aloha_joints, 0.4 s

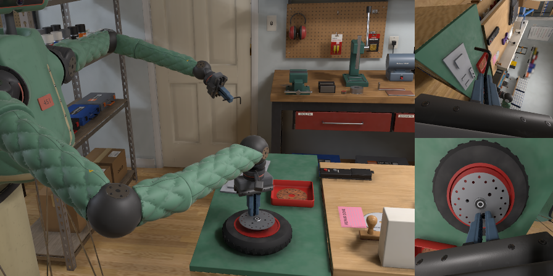R joints 69 36 -80 94 -107 88 124, 811 -129 83, 0 0 -100, -92 -39 0, 8. L joints -9 91 -5 109 -43 27 24, 717 531 252, 63 -61 -48, 29 -40 87, 4. Torso joints 811. Base. Camera 798 -1341 809, -9 93 -37, 100 8 -4
[-0.156, 1.584, -0.089, 1.910, -0.743, 0.466, 0.424, 0.04, 1.204, 0.630, -1.399, 1.643, -1.868, 1.534, 2.163, 0.07, 0.811, 0.000, 0.000, 0.000]

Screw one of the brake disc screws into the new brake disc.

[-0.159, 1.578, -0.083, 1.909, -0.755, 0.469, 0.433, 0.00, 1.155, 0.620, -1.332, 1.642, -1.913, 1.577, 2.850, 0.00, 0.811, 0.000, 0.000, 0.000]
